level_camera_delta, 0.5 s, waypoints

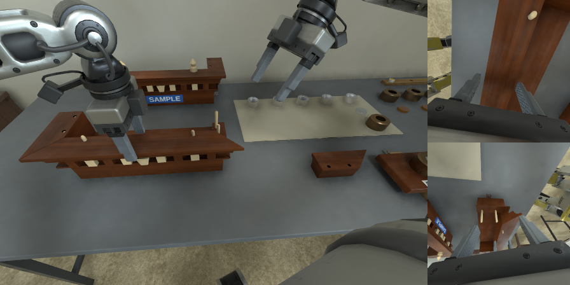R 120 198 366, -44 88 -19, 41 0 -91, 80. L -169 278 273, 0 100 0, -7 0 100, 72. Base. Head -24 46. Camera 1221, 0 72 69, 100 0 0

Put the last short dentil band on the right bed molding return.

R500500500 L355431435500500500500 B500500500 E500500
